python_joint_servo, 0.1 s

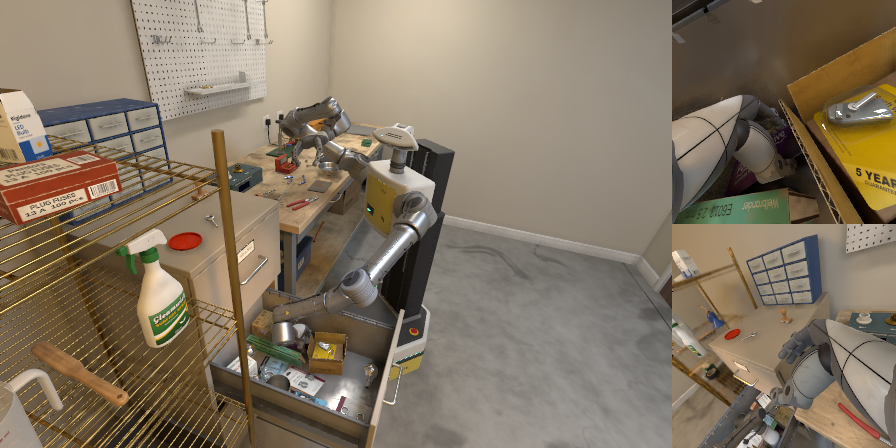R joints 106 60 -40 125 -101 99 -43, 458 -33 1163, 38 67 -64, 86 -50 -1, 49, tips 13 18 134, 25 83 136, 7 84 135, -11 84 131. L joints 59 34 -89 59 126 -71 -100, 533 206 437, -23 8 -97, 55 84 -6, 39, tips 15 -26 133, 24 -80 135, 6 -82 135, -11 -86 131. Torso joints 518. Camera 886 1086 1578, -40 -77 -49, -90 42 6
right.servo_j([1.857, 1.044, -0.704, 2.181, -1.769, 1.724, -0.756])
right.gripper.move(0.049)
right.move_thumb(0.013, 0.018, 0.134)
right.move_index(0.025, 0.083, 0.136)
right.move_middle(0.007, 0.084, 0.135)
right.move_ring(-0.011, 0.084, 0.131)
left.servo_j([1.025, 0.587, -1.558, 1.027, 2.196, -1.244, -1.738])
left.gripper.move(0.039)
left.move_thumb(0.015, -0.026, 0.133)
left.move_index(0.024, -0.080, 0.135)
left.move_middle(0.006, -0.082, 0.135)
left.move_ring(-0.011, -0.086, 0.131)
torso.move(0.518)

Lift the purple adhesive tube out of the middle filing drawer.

right.servo_j([1.863, 1.039, -0.709, 2.181, -1.770, 1.732, -0.745])
right.move_middle(0.006, 0.084, 0.135)
left.servo_j([1.025, 0.586, -1.562, 1.031, 2.192, -1.242, -1.737])
left.gripper.move(0.024)
left.move_thumb(0.019, -0.066, 0.117)
left.move_index(0.023, -0.056, 0.128)
left.move_middle(0.006, -0.066, 0.131)
left.move_ring(-0.011, -0.081, 0.130)
